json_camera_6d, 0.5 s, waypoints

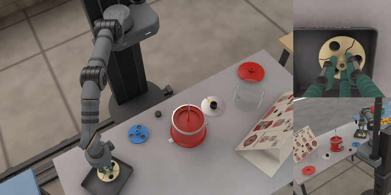R -180 328 1329, 11 56 82, -19 -80 57, 22. Base. Camera 1305, -11 -54 -83
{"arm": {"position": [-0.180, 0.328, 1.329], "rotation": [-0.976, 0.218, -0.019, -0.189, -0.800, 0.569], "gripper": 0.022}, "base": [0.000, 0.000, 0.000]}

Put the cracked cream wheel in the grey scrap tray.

{"arm": {"position": [-0.179, 0.331, 1.333], "rotation": [-0.976, 0.218, -0.019, -0.190, -0.800, 0.569], "gripper": 0.035}, "base": [0.000, 0.000, 0.000]}
